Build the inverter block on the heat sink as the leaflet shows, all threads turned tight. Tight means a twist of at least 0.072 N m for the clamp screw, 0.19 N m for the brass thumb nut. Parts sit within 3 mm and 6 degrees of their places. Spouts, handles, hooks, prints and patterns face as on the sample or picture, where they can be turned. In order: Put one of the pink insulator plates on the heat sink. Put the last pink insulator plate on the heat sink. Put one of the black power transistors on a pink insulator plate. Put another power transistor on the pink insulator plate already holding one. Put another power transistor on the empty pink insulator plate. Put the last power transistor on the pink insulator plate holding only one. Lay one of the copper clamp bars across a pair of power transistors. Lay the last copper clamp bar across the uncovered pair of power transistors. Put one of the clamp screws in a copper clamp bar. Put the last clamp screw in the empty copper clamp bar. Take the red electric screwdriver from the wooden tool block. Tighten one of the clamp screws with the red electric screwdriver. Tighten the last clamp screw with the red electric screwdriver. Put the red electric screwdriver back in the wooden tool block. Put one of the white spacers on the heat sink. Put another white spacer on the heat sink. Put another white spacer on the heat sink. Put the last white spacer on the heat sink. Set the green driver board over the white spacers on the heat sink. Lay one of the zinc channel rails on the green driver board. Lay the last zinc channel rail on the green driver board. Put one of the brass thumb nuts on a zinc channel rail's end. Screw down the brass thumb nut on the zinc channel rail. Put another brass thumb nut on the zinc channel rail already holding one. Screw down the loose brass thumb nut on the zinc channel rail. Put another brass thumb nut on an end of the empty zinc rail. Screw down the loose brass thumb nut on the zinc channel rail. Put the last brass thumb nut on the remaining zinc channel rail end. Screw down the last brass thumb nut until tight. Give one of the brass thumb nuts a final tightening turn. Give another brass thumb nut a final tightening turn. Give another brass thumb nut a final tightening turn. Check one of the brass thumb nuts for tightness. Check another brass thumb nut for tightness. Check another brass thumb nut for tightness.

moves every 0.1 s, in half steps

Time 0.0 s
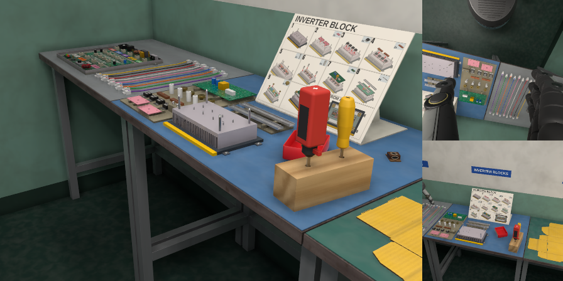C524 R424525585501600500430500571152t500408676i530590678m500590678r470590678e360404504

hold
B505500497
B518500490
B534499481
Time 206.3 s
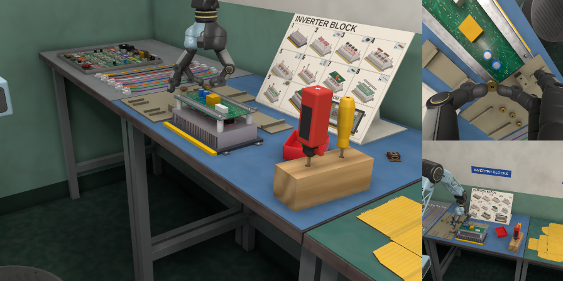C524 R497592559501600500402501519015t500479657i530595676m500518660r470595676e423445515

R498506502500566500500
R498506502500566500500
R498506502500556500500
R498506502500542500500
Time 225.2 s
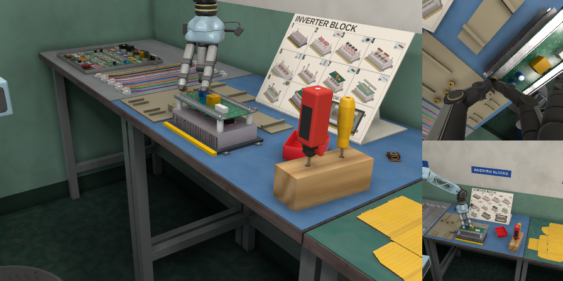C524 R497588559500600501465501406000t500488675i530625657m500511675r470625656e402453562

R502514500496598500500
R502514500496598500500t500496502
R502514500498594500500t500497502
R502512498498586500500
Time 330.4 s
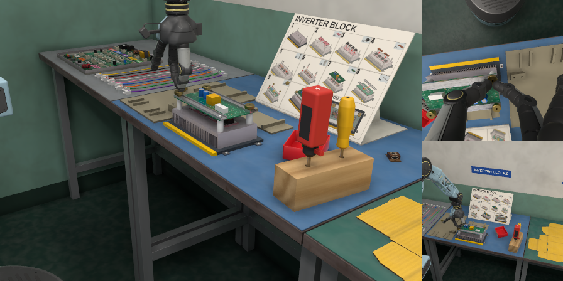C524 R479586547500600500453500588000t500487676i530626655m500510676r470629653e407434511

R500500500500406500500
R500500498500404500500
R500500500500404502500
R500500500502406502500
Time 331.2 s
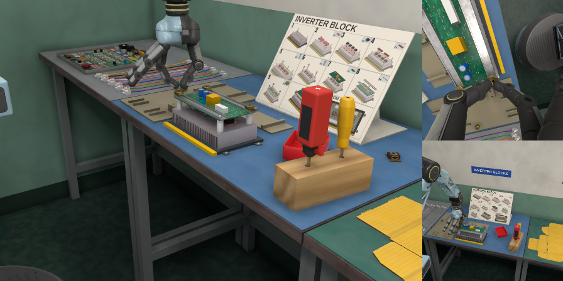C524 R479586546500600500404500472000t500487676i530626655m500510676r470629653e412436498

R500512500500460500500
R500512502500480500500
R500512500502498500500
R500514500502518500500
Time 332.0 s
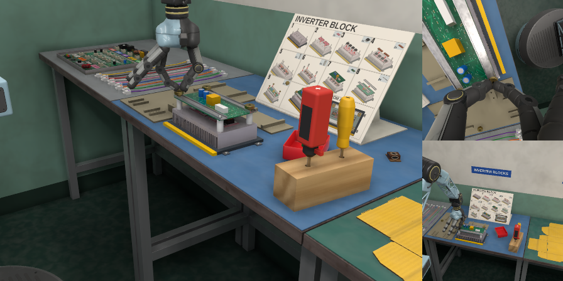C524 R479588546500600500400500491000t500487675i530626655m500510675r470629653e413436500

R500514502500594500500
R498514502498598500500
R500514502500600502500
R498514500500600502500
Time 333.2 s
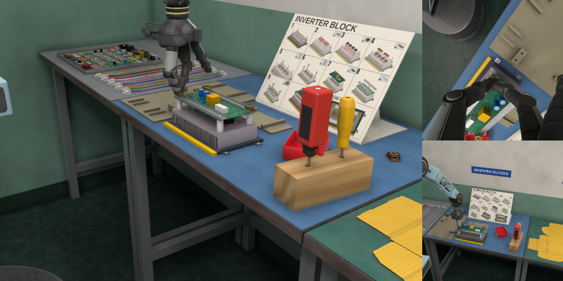C524 R479588546500600499546500589000t500486675i530626655m500507674r470629653e405434521

R498514504502598500500
R499514506502598500500
R499514506500598500500
R501514506500598500500
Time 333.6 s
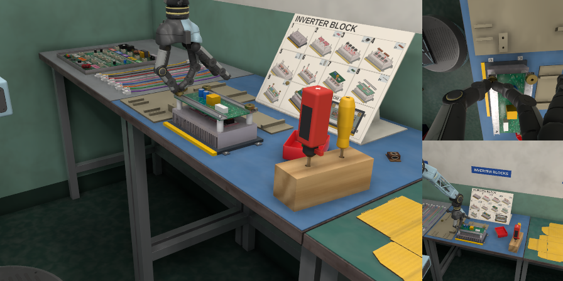C524 R478588546500600500589501545000t500486675i530626655m500507674r470629653e402435527

R501514506500598498500
R501514506500600498500
R503514506500602498500e488512548
R503514506500602498500
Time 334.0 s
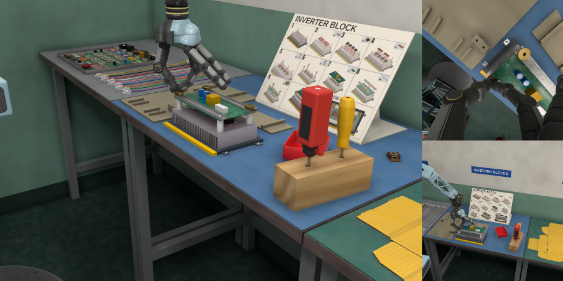C524 R478588546499600500594501466000t500486675i530626655m500508674r470629653e399436535

R503514506500602498500
R504514503500604498500
R504512503500604498500
R504512503498602498500
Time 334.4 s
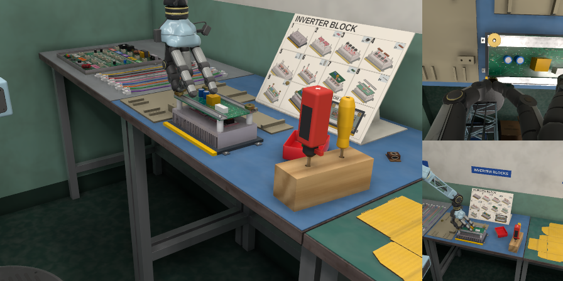C524 R478588546500600501545501411000t500486675i530626655m500508674r470629653e396438543

R504512502498602498500
R504512502498604498500
R506512501500604500500
R504512502500602500500
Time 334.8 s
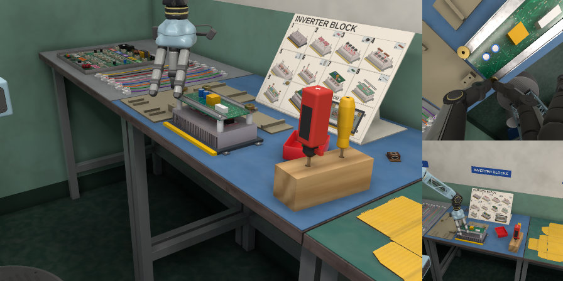C524 R478588546500600500472500404000t500487675i530626655m500509675r470629653e393442553

R504512500498602498500e487534564
R502512500498604500500e486538566
R502512502500598500500e489538560
R502510502500586500500e490534550
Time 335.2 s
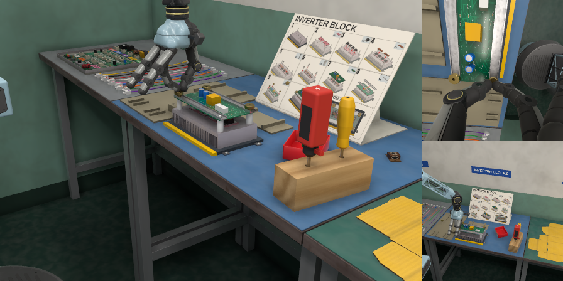C524 R478589546500600500415500448000t500487675i530626655m500509674r470629653e390449565

R502510502498570500500
R500510502498554500500
R500510504500536500500
hold
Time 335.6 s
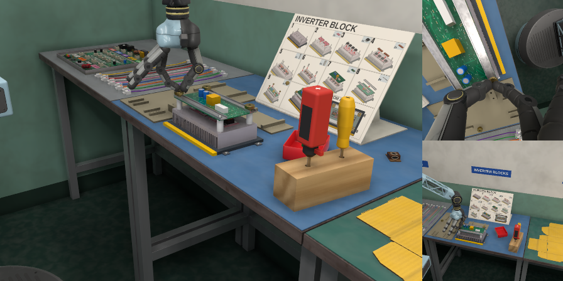C524 R478589546500600500401500485000t500487675i530626655m500509674r470629653e388453571

R500510504500506500500
hold
hold
R500498502
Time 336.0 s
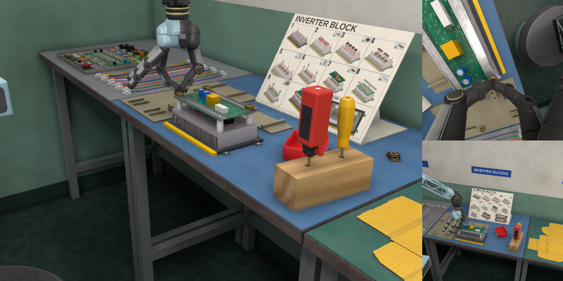C524 R478589546500600500401500487000t500487675i530626655m500509674r470629653e388453572

R500488502502498500500
R500488502502484500500
R500492500500468500500
R500498500500450500500
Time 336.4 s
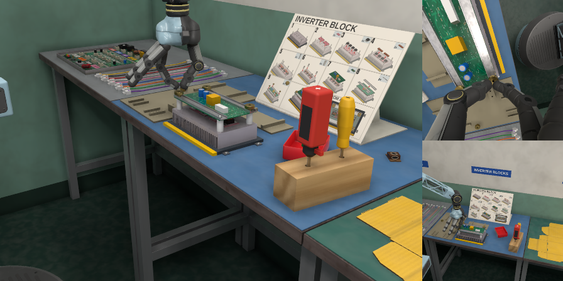C524 R478587546500600500403500475000t500487676i530626655m500510676r470629653e387451569

R500500500500432500500
R500500498500416500500
R500500498500406500500
R500500500502402500500
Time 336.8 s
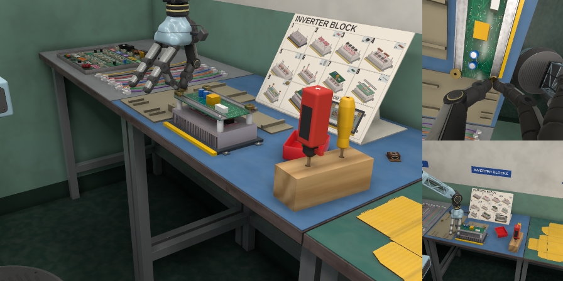C524 R478587546500600499434499425000t500487676i530626655m500510676r470629653e390445560

R500500500502400500500
R500500500500400500500
R500500500500400500500
R500498500502400500500
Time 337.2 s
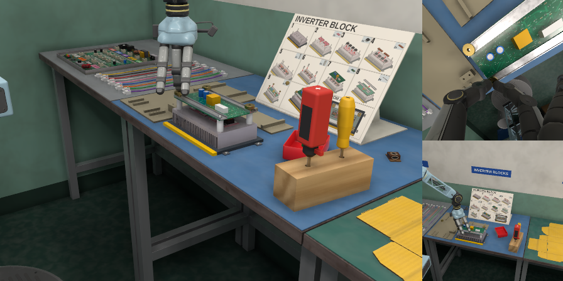C524 R478587546500600500494500400000t500487676i530626655m500510676r470629653e393440549

R500500500502400500500
R500500500500402500500
R500500500500404500500
R498500500500404500500e512490468
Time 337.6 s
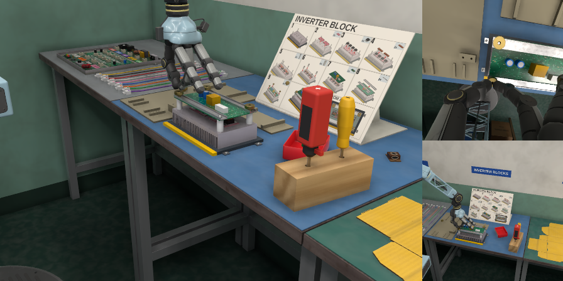C524 R479587547500600500570500428000t500487676i530626655m500510676r470629653e396437540

R498500500500404502500
R500500500500404502500
R502500498502406500500
R500500498502406500500
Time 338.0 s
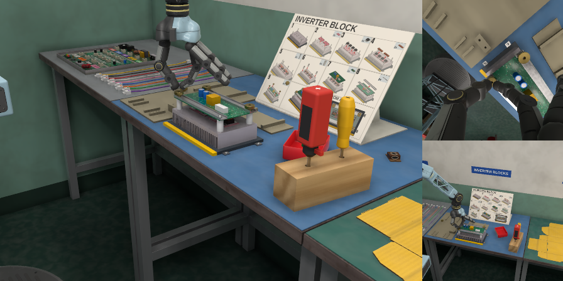C524 R479587546500600500600500492000t500487676i530626655m500510676r470629653e399435532

R498500500500404500500
R500500500500404500500
R500498498502406502500
R500500498502406502500
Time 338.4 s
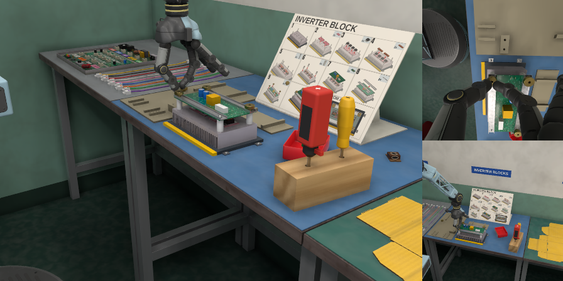C524 R478587546500600500580500560000t500487676i530626655m500510676r470629653e402434525

R502500500500404500500
R500500502500404500500
R500500502500406500500
R500502498500406500500
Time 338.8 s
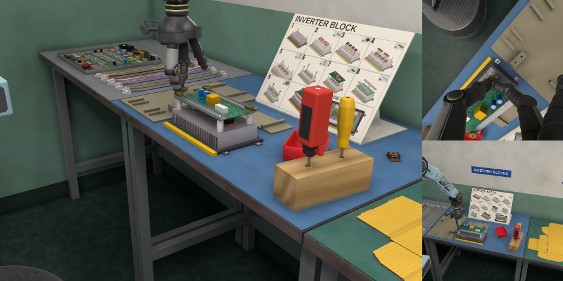C524 R478587547500600500521500598000t500487676i530626655m500510676r470629653e404433518

R500500498502404502500e509502475
R500500500502404502500
R500500500500406500500
R500500500500406500500
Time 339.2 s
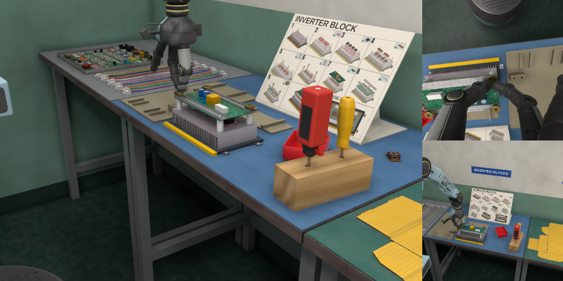C524 R478587546500600500452500588000t500487676i530626655m500510676r470629653e406434513

R500500500500404500500
R500500500502404500500
R500500500502406500500
R500500498500406500500
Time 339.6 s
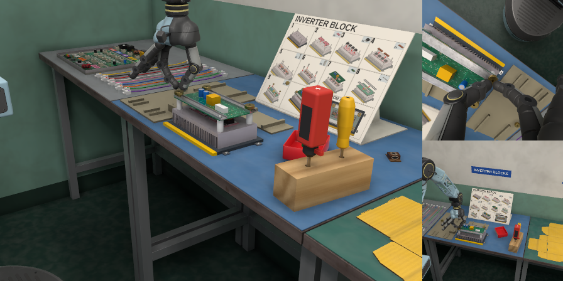C524 R478587546500600500406500534000t500487676i530626655m500510676r470629653e409434506

R500500500500406500500
R500500502500414502500
R500502500500428502500
R500508500500444500500e522510465
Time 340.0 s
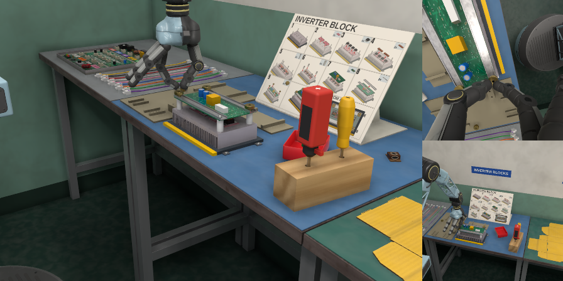C524 R479587547500600500404500472000t500487676i530626655m500510676r470629653e412436500

R498512500502460500500e525514459
R500514498e522514467
R500514498500500500500e516510484
R502516500500520500500
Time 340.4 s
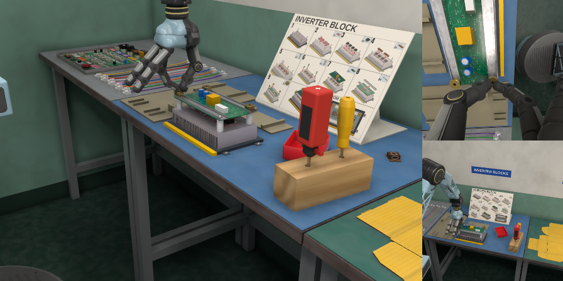C524 R478588546500600500411500455000t500487676i530626655m500510675r470629653e416438493

R502516500500540500500
R500516500500558500500
R500516500500574500500
R500516500500590500500
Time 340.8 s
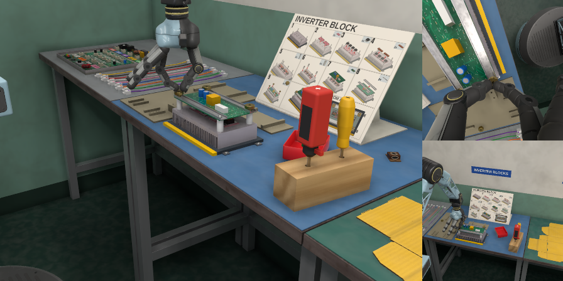C524 R478588546501600500400501493000t500487675i530626655m500510675r470629653e414436497

R500516500498598502500
R500516502498600502500
R500516502500600500500
R498516502500600500500
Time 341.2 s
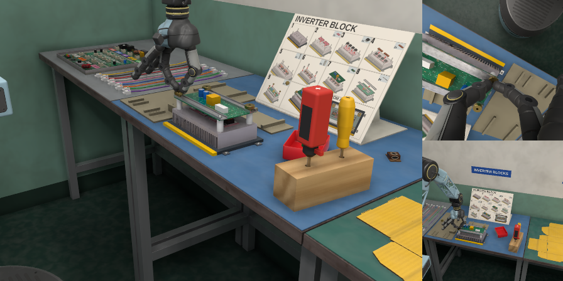C524 R479588546500600500420500560000t500487675i530626655m500510675r470629653e411435505

R498516502500598500500
R498516502500598500500
R498516502500598502500
R500516502500598502500
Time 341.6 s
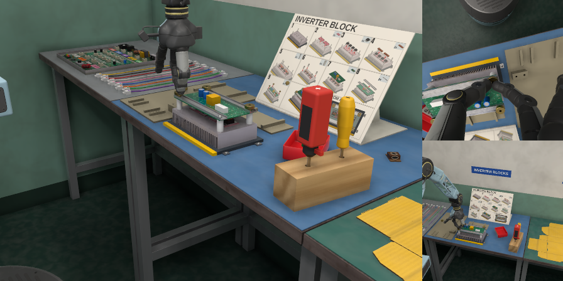C524 R479588546501600500479500598000t500486675i530626655m500508675r470629653e408434512

R498516502500600500500
R498516504500600500500
R498516504500598500500
R498516504500598500500
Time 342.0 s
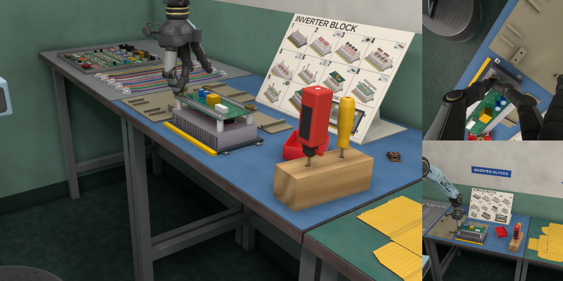C524 R478588546500600499549500587000t500486675i530626655m500508674r470629653e406434519

R498516504500598500500
R500516504502598500500
R500516504502598498500
R501516506500598498500
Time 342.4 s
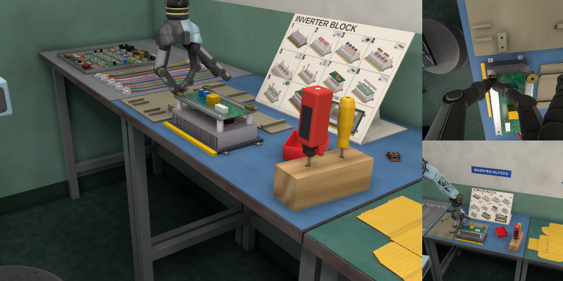C524 R478588546500600500594500534000t500486675i530626655m500508674r470629653e403435525

R501516506500600498500
R501514506500600498500
R502514504500602498500
R502514504500602498500
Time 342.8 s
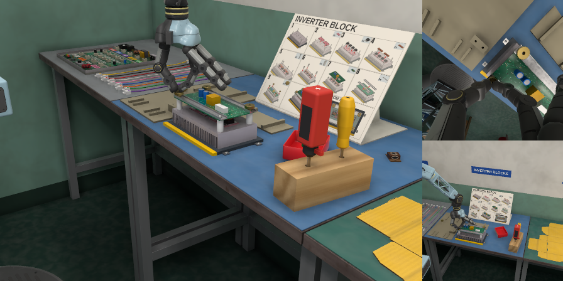C524 R478588546500600500593500462000t500486675i530626655m500508675r470629653e400436532

R502514504500602498500
R504514503500604498500
R504514503498604498500e489520556
R504514502498604500500e489522558
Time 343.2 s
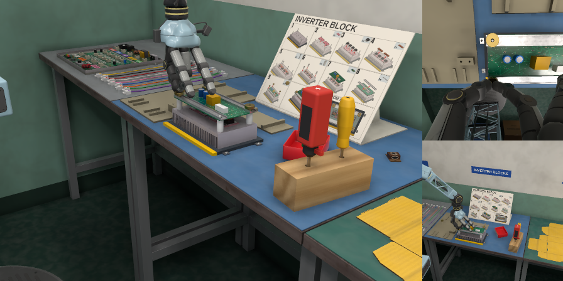C524 R478589546500600500542500409000t500486675i530626655m500508675r470629653e397438541

R504514502500602498500e491522556
R504514502500602498500e490522554
R504514502498604500500
R504514502498604500500
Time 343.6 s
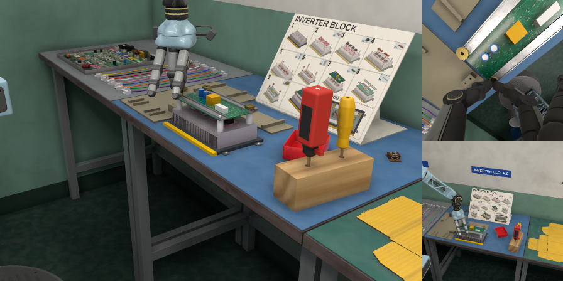C524 R478589546500600501468501405000t500487675i530626655m500509675r470629653e394441551

R504514500498602500500
R504514500498602500500
R502514500498596500500e486542568
R502512500498584498500e486542564
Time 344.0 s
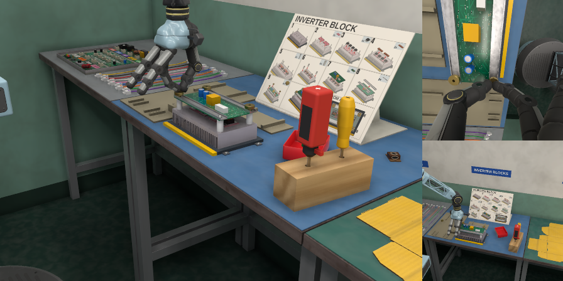C524 R478589546500600500413500450000t500487675i530626655m500508674r470629653e391447563

R500512502498568498500e490534550
R500512502500552500500e496524535
R500512502500532500500
hold
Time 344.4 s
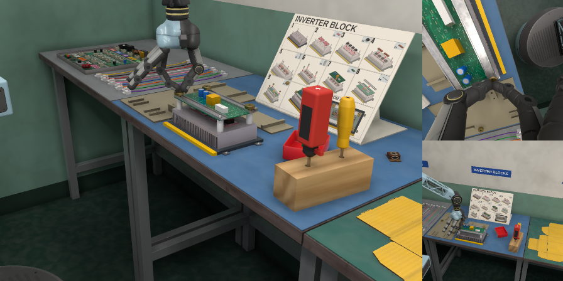C524 R478589546500600500401500486000t500487675i530626655m500508674r470629653e388452570

hold
hold
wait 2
R500502502
R500494500
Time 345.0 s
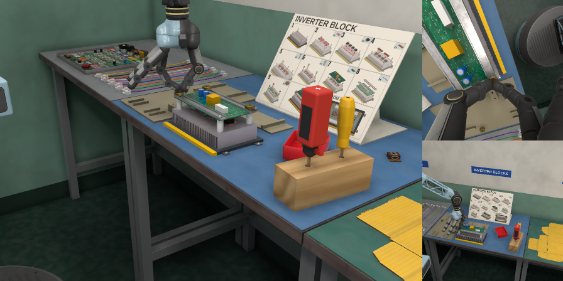C524 R478589546500600500401500487000t500487675i530626655m500508674r470629653e388452570

R500488500
R500484500
hold
R500496502
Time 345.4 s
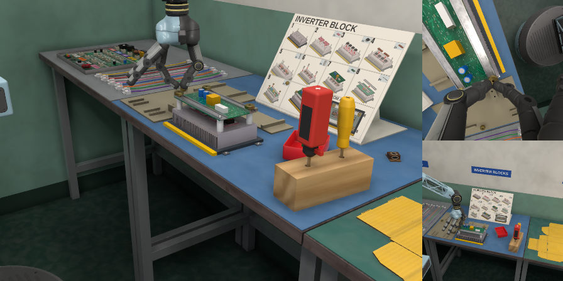C524 R478586546500600500401500487000t500487676i530626655m500510676r470629653e387451569

hold
hold
R501488510500488500500t500484501i500498502m500522502r500496504
R501480524500470500500t500470492m500532494
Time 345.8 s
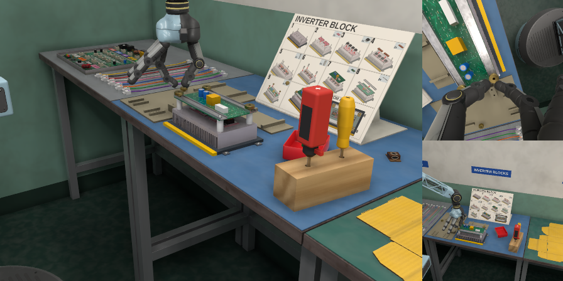C524 R479585548500600500402500481017t500480676i530626656m500520677r470627654e386450569

R499484540500450500500t500476487m500524489
R498494551500434500500t500489482m500508484
R501500556500426500500t500500487m500497489
R501500558502424500500t500504493m500492495
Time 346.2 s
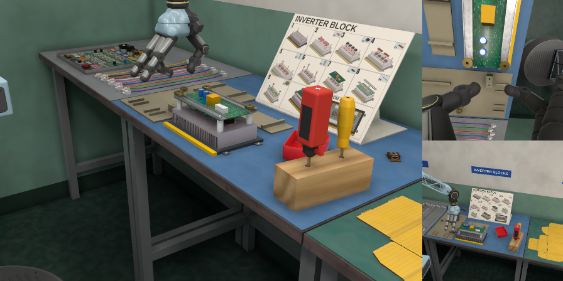C524 R478583559500600499423500437044t500465659i530625657m500532661r470625656e385447565

R499502561502424500500m500491499
R499500563500424500500t500502500m500495500
R497500561500424500500t500504502m500495500
R499500561502424500500t500506502
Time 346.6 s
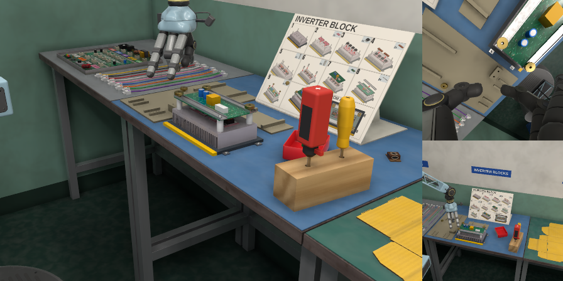C524 R478583571500600499463500407033t500469657i530625657m500526660r470625656e386445562

R499500559502424500500t500504500m500498499r500499501
R501500558502424500500t500504499i500495504m500496498r500497503
R499500559500424500500t500501500i500501500m500499500r500499500
R499500559500424500500t500499500i500501499m500499500
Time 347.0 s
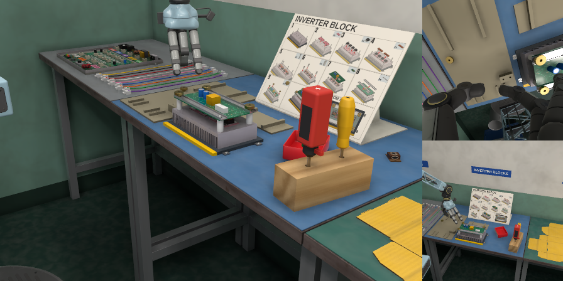C524 R478583585501600500527499404025t500473658i530623658m500522659r470623659e388445561

R497500561502424500500t500501500m500502501r500502498
R499500559502424500500
R501500558502426500500
R499504559500426500500e513512507
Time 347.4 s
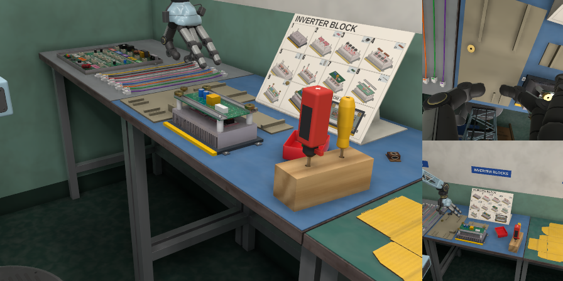C524 R478583598501600500575500433026t500474658i530624657m500523660r470625656e392446560

R499512559500424498500
R499524561500424500500
R501542558502424500500
R501560558502424500500
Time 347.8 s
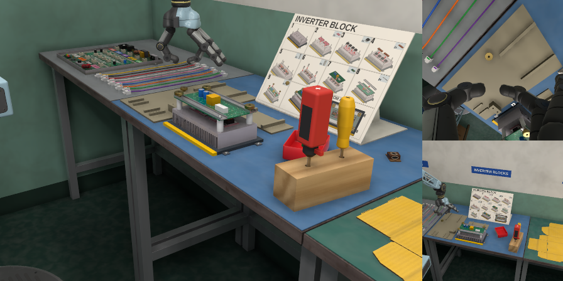C524 R478588609501600500598499478026t500474658i530624657m500524660r470625657e397450562

R497568559500428500500
R498568553500434500500
R500556536502452500500
R503540522502470498500
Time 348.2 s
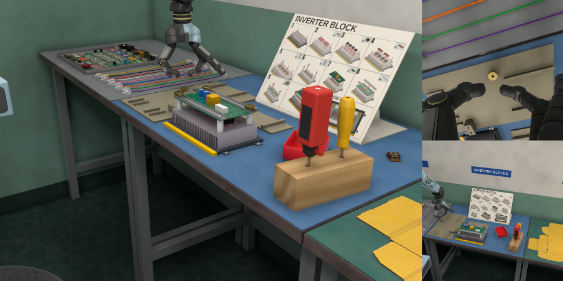C524 R477603621501600500596499528026t500474658i530624657m500524660r470625657e405459567

R499520508502486498500
R500506502
hold
hold
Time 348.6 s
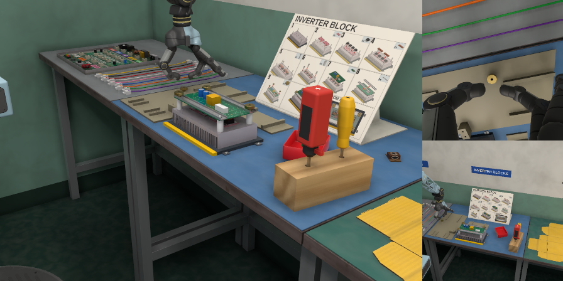C524 R478605621502600501595498532026t500474658i530624657m500524660r470625657e406460568

R498518500
R496532502
R498534502
R500524502
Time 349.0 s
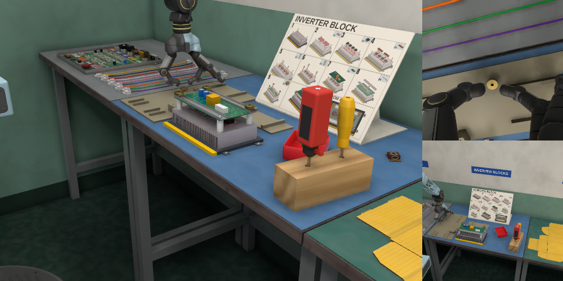C524 R477610622502600500595498531026t500474658i530624657m500524660r470625657e408463570

R500516500
R500514500
R498508498
R500502498
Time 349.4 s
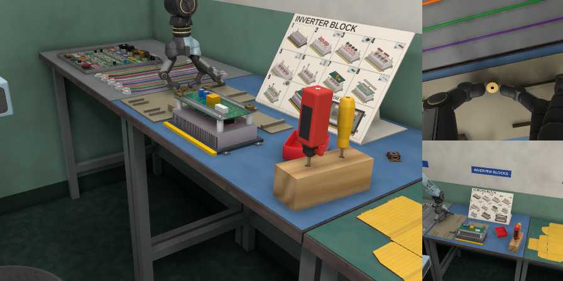C524 R477613622502600501595498531026t500474658i530624657m500524660r470625657e409465570

hold
hold
Rt500502500m500498500
Rt500505500m500495500
hold
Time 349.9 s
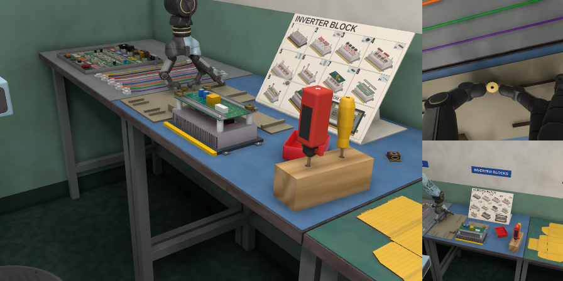C524 R477613622502600501595498531020t500477658i530624657m500521660r470625657e409465570

Rt500504500m500495500
Rt500503500m500495500
Rt500499499i500500501m500497498r500499501
Rt500501498i500495504m500495497r500494505
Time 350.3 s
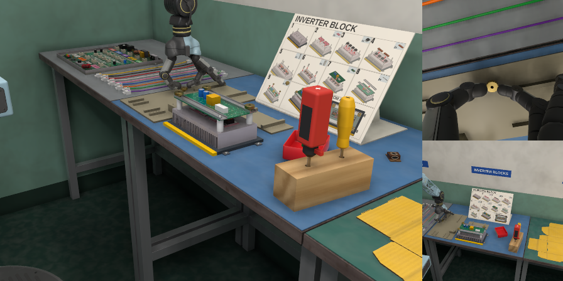C524 R477613622502600501595498531018t500478658i530625657m500519661r470625657e409464570

Ri500493506r500493506
Rt500504499i500494505r500492506
R500498500t500504499i500499501m500496499r500492506
R500494500i500501499r500492506
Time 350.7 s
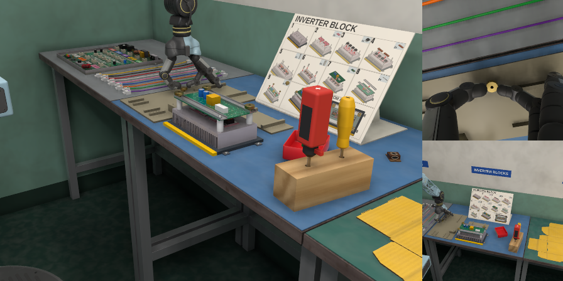C524 R477613622502600501595498531017t500478658i530615665m500518660r470615665e409464570

R500486498i500501499m500495498r500493505
R501476494t500504498i500498501m500493497r500492505
R504462481500502500500t500505498i500494504m500492497r500493504
R508450465500504502500i500492505m500492496r500492504
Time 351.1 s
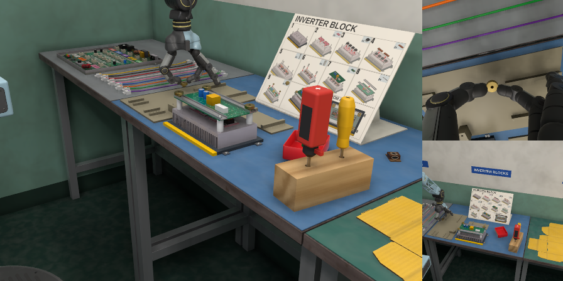C524 R478606619502600501595498530017t500478658i530612667m500518660r470605671e408461568

R512432450500506502500i500492505r500492504
R517420438500506500500t500505497i500492505r500492504
R516416430500506500500i500492505r500494503
R517422423500508500500
